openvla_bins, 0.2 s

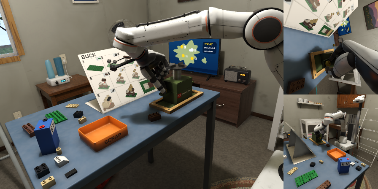R 97 -30 852, 56 79 23, 17 -38 91, 16, tips 21 40 176, 22 94 178, 9 62 105, -14 57 93, -31 55 84. Base. Camera 398, -9 -92 -37

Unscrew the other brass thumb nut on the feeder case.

127 128 129 129 128 129 30 128 128 128 128 128 128 128 128 128 128 128 128 128 128 128 128 128 128
